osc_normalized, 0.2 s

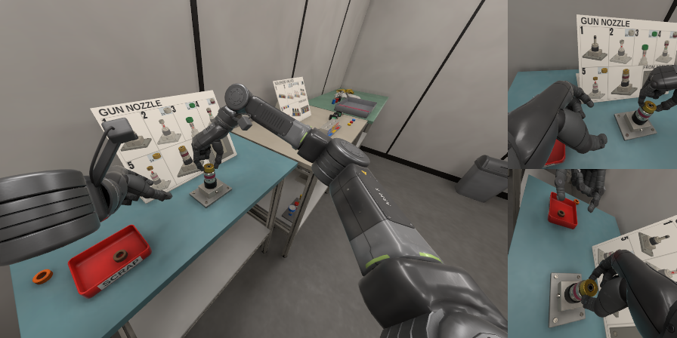R 590 -159 116, 0 -1 -100, 16 99 -1, 14, tips 14 26 124, 16 67 125, 6 44 71, -9 40 63, -21 39 57. L 497 -11 157, 30 -60 -74, -89 -45 0, 35, tips 15 -12 124, 15 -81 126, 7 -43 74, -10 -40 66, -22 -40 59. Base. Camera 152 -45 437, 68 -44 -59, -49 -87 8

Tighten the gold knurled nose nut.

[-0.002, -0.003, 0.000, -0.005, 0.009, -0.599, 1.00, 0.005, 0.014, -0.007, -0.002, -0.014, -0.007, 0.000, 0.000, -0.009, 0.000, 0.000, -0.006, 0.003, 0.000, -0.008, -0.001, -0.003, 0.001, 0.000, 0.000, 0.000, 0.26, 0.000, 0.000, 0.000, 0.000, 0.000, 0.000, 0.000, 0.000, 0.000, 0.000, 0.000, 0.000, 0.000, 0.000, 0.000, 0.000, 0.000, 0.000]
